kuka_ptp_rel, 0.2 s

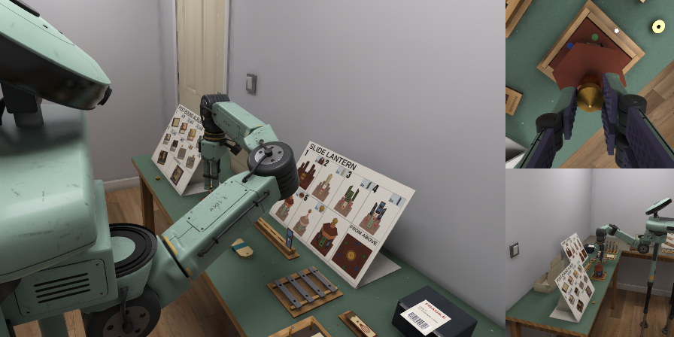R joints -8 115 -86 85 -65 96 139, 543 437 981, 0 0 -100, -70 -71 0, 22. Torso joints 600. Base. Camera 224 -448 1438, 42 82 -39, 90 -43 6

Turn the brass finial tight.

PTP_REL {A1 0.06, A2 0.76, A3 -0.83, A4 0.00, A5 0.79, A6 -0.71, A7 6.45}
GRIP(12.0)
